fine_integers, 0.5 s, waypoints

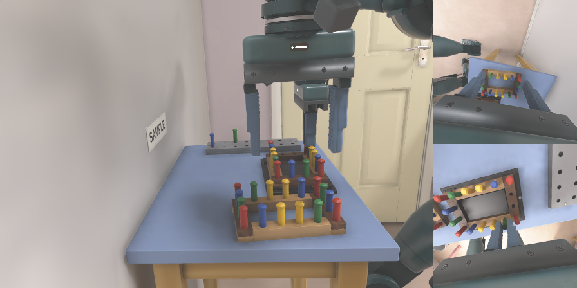R 320 -132 803, 0 0 -100, 0 -100 0, 11. L 398 168 891, 0 0 -100, 100 0 0, 80. Base. Camera 456 524 1001, 9 -95 -29, -99 -7 -7
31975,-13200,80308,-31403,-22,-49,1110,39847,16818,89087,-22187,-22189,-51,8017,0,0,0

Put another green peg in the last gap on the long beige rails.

31982,-13384,78621,-31427,85,-33,10,39895,16804,89069,-22169,-22175,-30,8018,0,-2,-1
